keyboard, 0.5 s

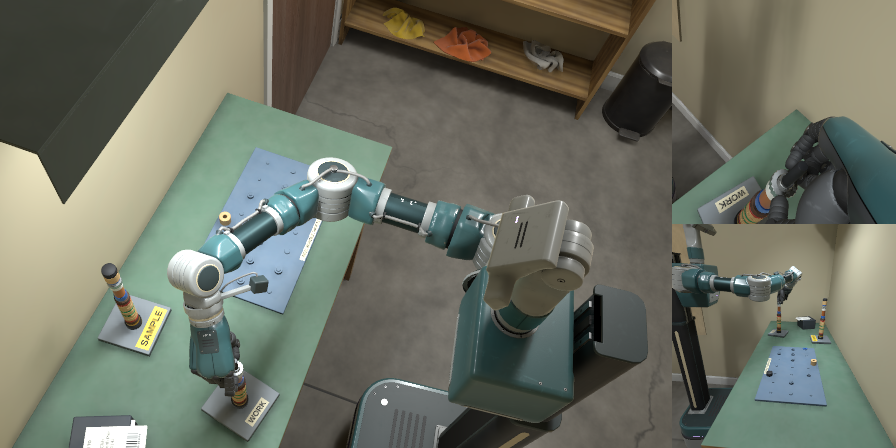R -75 1115 357, 24 97 2, 4 1 -100, 15, tips 17 26 106, 17 69 107, 6 43 74, -10 40 66, -21 39 60. Camera 1332, 8 85 52, 100 -10 0

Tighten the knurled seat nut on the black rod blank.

> d1 e5 x6 thumb -1 0 -1 index 0 -2 -1 middle 0 0 -3 ring 0 0 -2 little 1 0 -3
